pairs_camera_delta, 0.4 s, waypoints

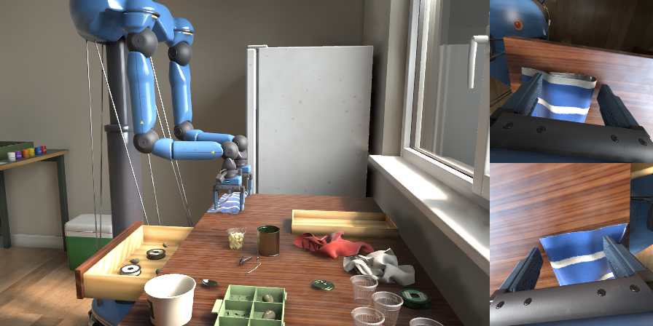R -63 174 1600, -1 99 17, -98 -4 18, 94. L -24 132 1846, -1 99 17, 98 4 -18, 85. Base. Camera 1215, 0 -99 -17

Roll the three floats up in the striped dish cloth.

R: position x=+1 y=+9 z=+2 rotation rx=+0.0 ry=+0.0 rz=-0.2 grip=-3 | L: position x=+1 y=+9 z=+1 grip=-3 | base forward=+0 left=+0 turn_left=+0.0
